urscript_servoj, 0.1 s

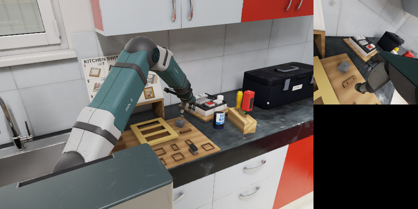R joints 52 48 81 11 19, 514 -539 148, 20 6 -98, 39 -92 2, 54, tips 15 12 124, 21 81 125, 4 82 126. Torso joints 698. Base. Camera -319 -27 652, 84 -35 -42, -41 -91 -6
servoj([0.9070, 0.8380, 1.4179, 0.1901, 0.3276])
rq_move(110)
set_thumb([0.015, 0.012, 0.124])
set_index([0.021, 0.081, 0.125])
set_middle([0.004, 0.082, 0.126])
set_torso([0.698])
set_base([0.000, 0.000, 0.0000])

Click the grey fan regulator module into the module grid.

servoj([0.8886, 0.9715, 1.1615, 0.3031, 0.3284])
rq_move(111)
set_middle([0.004, 0.083, 0.126])
